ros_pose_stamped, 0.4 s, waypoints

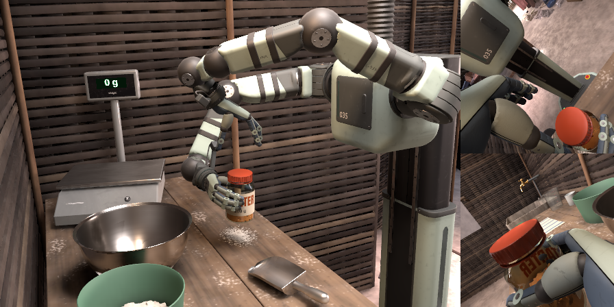R 438 -23 140, -74 64 -20, 65 76 0, 66, tips 12 -1 105, 17 82 106, 3 74 106, -11 76 102. L 445 -25 267, 0 0 -100, 99 -15 0, 81, tips 13 10 103, 18 -89 104, 3 -89 105, -11 -90 102. Camera 846 921 525, -36 -90 -26, -92 38 -5
right_pose: {position: {x: 0.4382, y: -0.0226, z: 0.1403}, orientation: {x: -0.270, y: -0.726, z: -0.218, w: 0.594}}
right_gripper: {position: 0.0661}
right_thumb: {thumb_x: 0.0118, thumb_y: -0.0007, thumb_z: 0.1051}
right_index: {index_x: 0.0171, index_y: 0.0820, index_z: 0.1061}
right_middle: {middle_x: 0.0028, middle_y: 0.0741, middle_z: 0.1060}
right_ring: {ring_x: -0.0111, ring_y: 0.0764, ring_z: 0.1020}
left_pose: {position: {x: 0.4453, y: -0.0246, z: 0.2667}, orientation: {x: -0.758, y: -0.652, z: 0.001, w: 0.000}}
left_gripper: {position: 0.0806}
left_thumb: {thumb_x: 0.0126, thumb_y: 0.0103, thumb_z: 0.1033}
left_index: {index_x: 0.0177, index_y: -0.0890, index_z: 0.1043}
left_middle: {middle_x: 0.0033, middle_y: -0.0895, middle_z: 0.1053}
left_ring: {ring_x: -0.0105, ring_y: -0.0901, ring_z: 0.1021}

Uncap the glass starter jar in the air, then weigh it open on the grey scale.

right_pose: {position: {x: 0.4379, y: -0.0211, z: 0.1404}, orientation: {x: -0.266, y: -0.722, z: -0.224, w: 0.598}}
right_gripper: {position: 0.0511}
right_thumb: {thumb_x: 0.0130, thumb_y: 0.0311, thumb_z: 0.1047}
right_index: {index_x: 0.0167, index_y: 0.0657, index_z: 0.1083}
right_middle: {middle_x: 0.0038, middle_y: 0.0562, middle_z: 0.1020}
right_ring: {ring_x: -0.0101, ring_y: 0.0676, ring_z: 0.1019}
left_pose: {position: {x: 0.4449, y: -0.0227, z: 0.2442}, orientation: {x: -0.758, y: -0.653, z: 0.004, w: 0.000}}
left_gripper: {position: 0.0800}
left_thumb: {thumb_x: 0.0126, thumb_y: 0.0073, thumb_z: 0.1043}
left_index: {index_x: 0.0177, index_y: -0.0870, index_z: 0.1048}
left_middle: {middle_x: 0.0033, middle_y: -0.0885, middle_z: 0.1053}
left_ring: {ring_x: -0.0105, ring_y: -0.0871, ring_z: 0.1021}
